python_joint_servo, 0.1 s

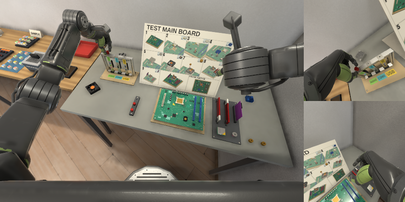R joints 123 48 -117 141 -118 106 -6, 420 -246 273, 56 9 -83, 23 -97 5, 19, tips 15 23 125, 15 70 125, 6 44 74, -10 40 66, -21 39 60. L joints 64 21 -33 55 41 -71 -1, 698 233 154, 0 1 -100, -97 24 0, 6, tips 10 -33 124, 22 -62 126, 7 -45 69, -10 -42 62, -21 -41 56. Torso joints 450. Base. Head 0 56. Camera 95 0 587, 56 0 -83, 0 -100 0
right.servo_j([2.138, 0.844, -2.034, 2.469, -2.052, 1.846, -0.103])
right.gripper.move(0.019)
right.move_thumb(0.015, 0.023, 0.125)
right.move_index(0.015, 0.070, 0.125)
right.move_middle(0.006, 0.044, 0.074)
right.move_ring(-0.010, 0.040, 0.066)
right.move_little(-0.021, 0.039, 0.060)
left.servo_j([1.120, 0.365, -0.579, 0.960, 0.718, -1.241, -0.014])
left.gripper.move(0.006)
left.move_thumb(0.010, -0.033, 0.124)
left.move_index(0.022, -0.062, 0.126)
left.move_middle(0.007, -0.045, 0.069)
left.move_ring(-0.010, -0.042, 0.062)
left.move_little(-0.021, -0.041, 0.056)
torso.move(0.450)
base.move(0.000, 0.000, 0.000)
head.move(0.000, 0.979)

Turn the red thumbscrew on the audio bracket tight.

right.move_index(0.014, 0.070, 0.125)
right.move_middle(0.006, 0.044, 0.073)
right.move_little(-0.021, 0.039, 0.059)
left.gripper.move(0.005)
left.move_thumb(0.017, -0.035, 0.122)
left.move_index(0.016, -0.059, 0.124)
left.move_middle(0.007, -0.045, 0.068)
